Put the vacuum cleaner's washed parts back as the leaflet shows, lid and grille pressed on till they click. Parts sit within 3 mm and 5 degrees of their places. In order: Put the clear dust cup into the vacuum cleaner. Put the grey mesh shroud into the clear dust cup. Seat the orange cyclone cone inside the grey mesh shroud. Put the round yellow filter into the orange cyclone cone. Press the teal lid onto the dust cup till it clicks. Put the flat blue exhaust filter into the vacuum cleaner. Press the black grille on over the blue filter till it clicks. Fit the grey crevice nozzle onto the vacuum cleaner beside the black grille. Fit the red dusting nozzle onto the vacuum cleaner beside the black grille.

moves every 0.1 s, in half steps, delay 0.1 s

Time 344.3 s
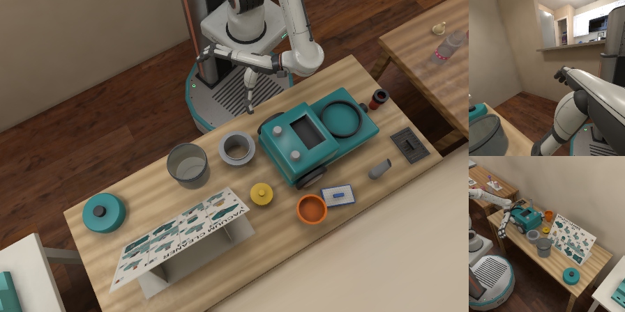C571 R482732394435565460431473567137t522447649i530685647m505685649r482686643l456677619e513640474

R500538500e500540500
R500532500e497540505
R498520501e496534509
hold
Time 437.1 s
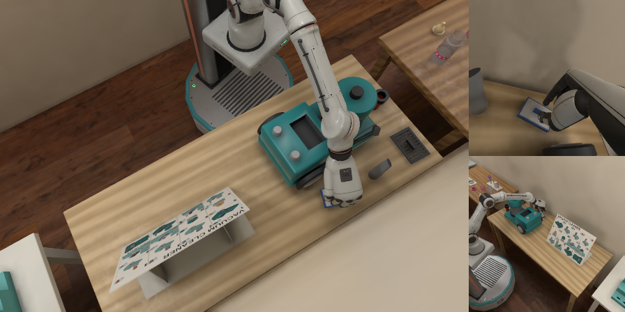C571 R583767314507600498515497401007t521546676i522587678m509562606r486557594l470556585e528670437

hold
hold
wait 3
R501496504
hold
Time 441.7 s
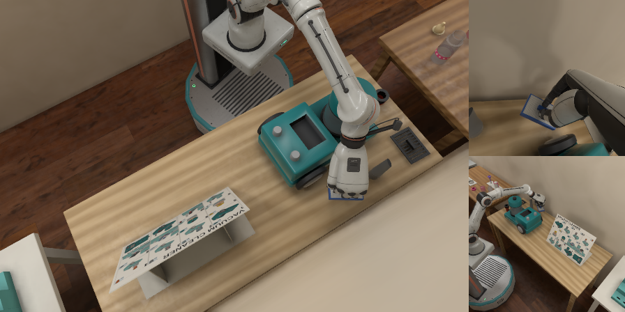C571 R582746314507600495488496401000t521552677i523580679m509564589r486560580l469559573e529667442

R487410522501534502500
R479418535502536501500
R470428548502536501500
R461448563502534501500
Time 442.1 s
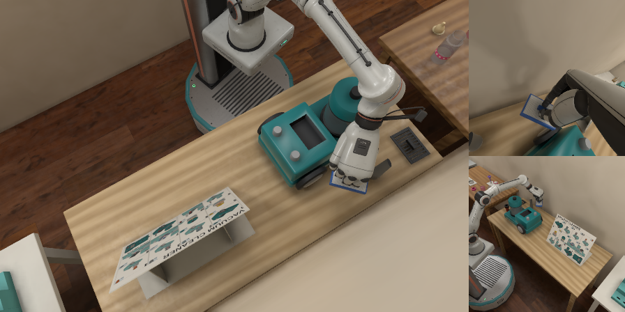C571 R579727319506600494462496408000t521552677i523580679m509564589r486560580l469559573e531666445

R456466572502534501500
R449480578502536501500
R448490583503536503500
R448500583503534503500
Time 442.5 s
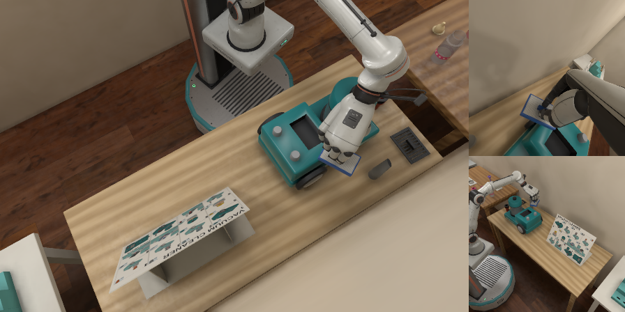C571 R570718333505600492439496421000t521552677i523580679m509564589r486560580l469559573e527658455

R446508583503534503500
R447516579504532501500
R455520571504528501500
R464526556503522503500
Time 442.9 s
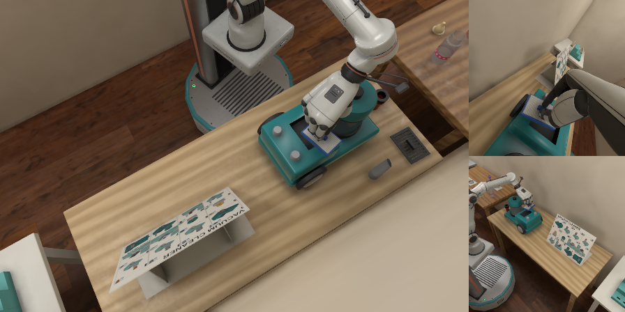C571 R559720350503600491421496439000t521552677i523580679m509564589r486560580l469559573e521653466

R474530540503516503500
R486530523504508501500t502514496r500502499
R494526510504504501500
R499514502
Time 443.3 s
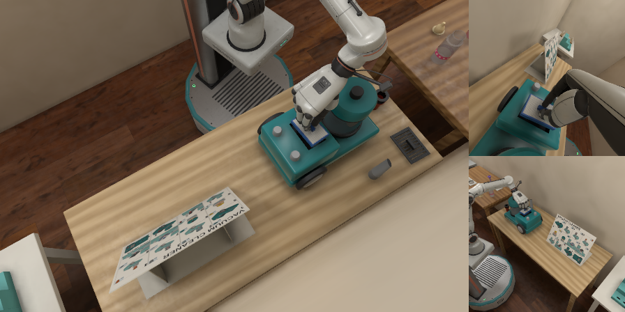C571 R553727359501600492414497449000t521552677i523580679m509564589r486561580l469559573e519651470

hold
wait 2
R498500501
hold
hold
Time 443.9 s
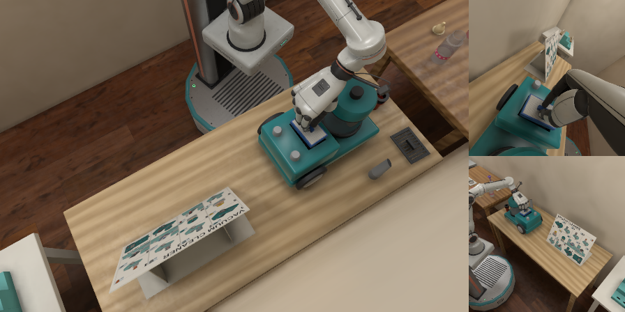C571 R553728359500600493414497449000t521552677i523579679m509564589r486561579l469559573e519651470

hold
R500500500508506498500
R499504498515512496500
R499508498513508496500
R498508499
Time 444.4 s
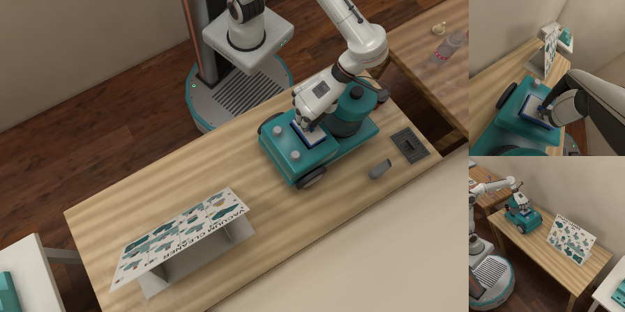C571 R553729359502600499411502454000t521552677i523579679m509564589r486561579l469559573e521653465

R496504495t503515496
R495502491
R496500493
R498500499498500501500
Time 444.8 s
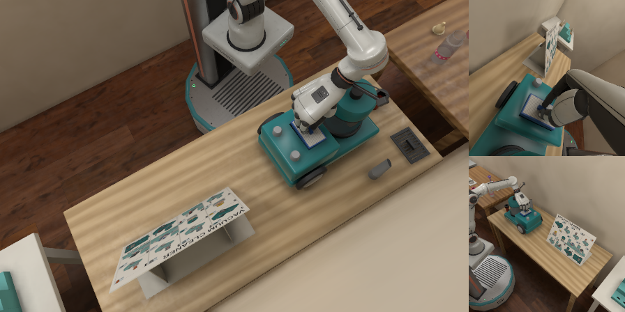C571 R552730358502600501411502454000t522552677i523579679m509564589r486561579l469559573e522654464

R501504502494500502500
R501506504492500502500
R500508506490500503500
R500510506488500503500
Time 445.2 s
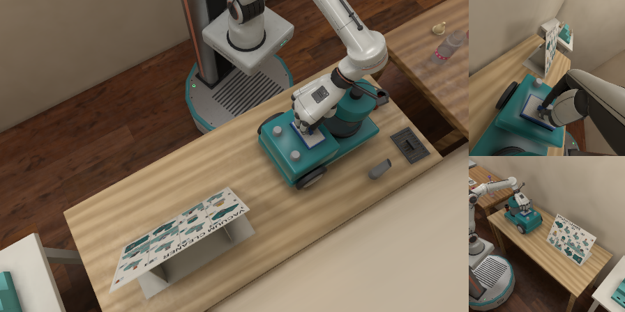C571 R553731358501600498411500454000t521552677i523579679m509564589r486561579l469559573e522653465

R500512506490500503500
R500514506
R499518504
R501518502
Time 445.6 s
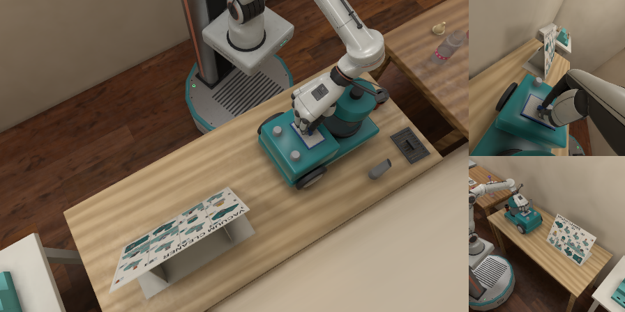C571 R553734359500600492411496454000t522552677i523579679m509564589r486561579l469559573e521652468

R501516502
R499514502
R499512502
R498508501
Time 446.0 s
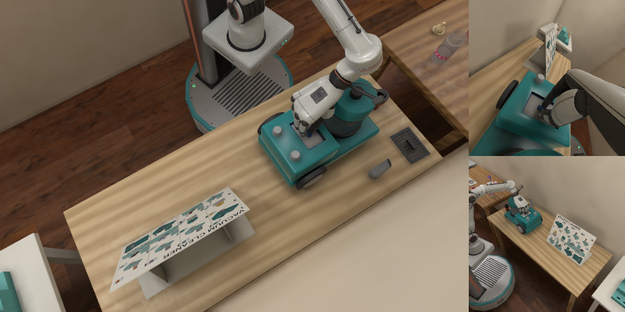C571 R553738359500600492411496454000t522552677i523579679m509564589r486561579l469559573e522653467

R498504501
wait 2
Rt502508498i501493498
Rt499500500i500499500
Rt500499500i500501500
Rt500498500i500501500
Rt500498500i500502500
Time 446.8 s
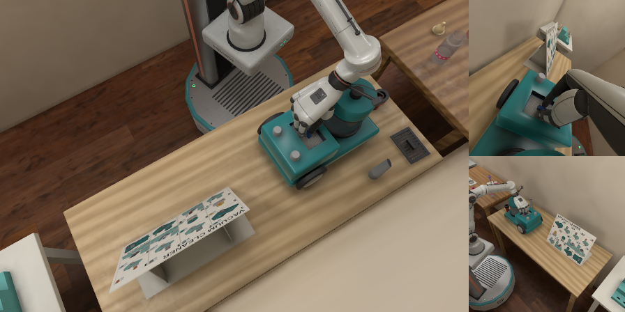C571 R553739359500600492411496454001t522550677i523581679m509564589r486561579l469559573e522653467

Rt500497500i499503500
Rt500494499i499506499m500497504r500498505l500499502
Ri499504499m500499505l501497508
Rm500499510r500497509l500499506
Rm500500507r500499506l500499503
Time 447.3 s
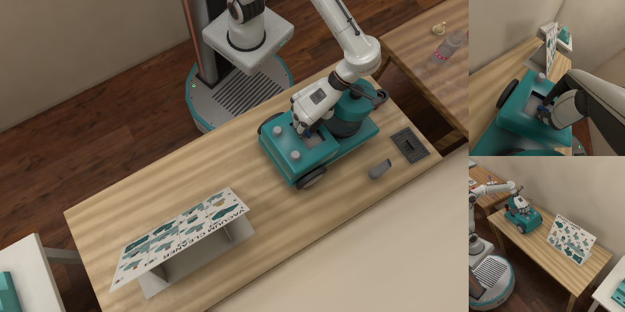C571 R553739359500600492411496454007t522546676i523586678m509562593r486559583l469557576e522653467

R501490502m500500504r500501505l501500502
R501472502m500500503r500500503l501500502
R501454502m499500503r500500503l501500502
R498440501t500501500m499500503r500499502l500500502
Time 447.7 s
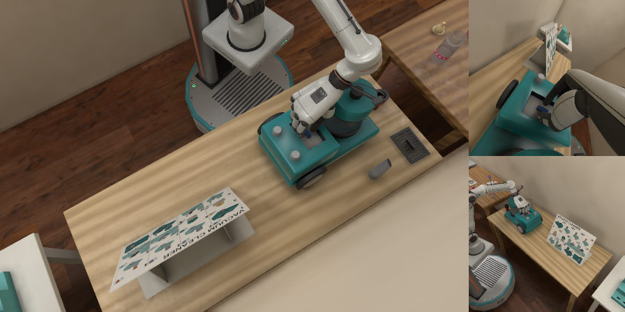C571 R553737359500600492411496454009t521544676i522587678m509562600r486559591l469557581e521652467

R498430501t500502500m500500503r500499502l500500502
R498422501l500500502
R499420502m500500502
R499428502l501499501
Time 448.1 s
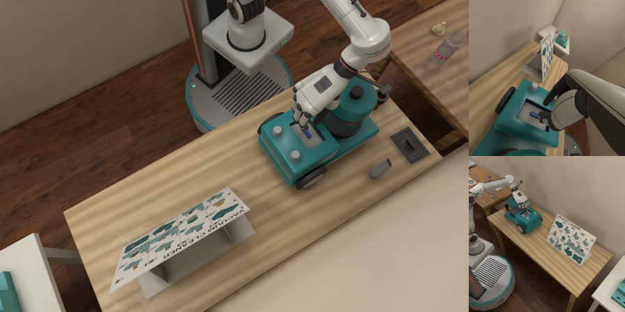C571 R553722359500600492411496454007t522546676i522587678m509562604r486557593l469556583e520652469

R500438500l501499501
R500450500
R498466501
R498486501t500501500
